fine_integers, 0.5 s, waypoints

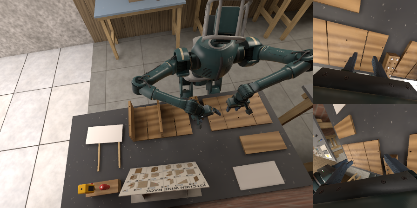R 395 -109 206, 3 62 -78, -3 -78 -62, 110. L 356 52 174, -1 0 -100, -3 -100 0, 44. Base. Camera 748 -403 1105, -49 -1 -87, 14 99 -8
39535,-10894,20553,-24731,465,-209,11000,35571,5160,17394,31409,-537,-128,4389,0,0,0

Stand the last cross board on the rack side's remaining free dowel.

38700,-8582,19761,-24765,481,-227,9000,37012,6395,17006,31229,-2173,-328,5689,6,27,-1
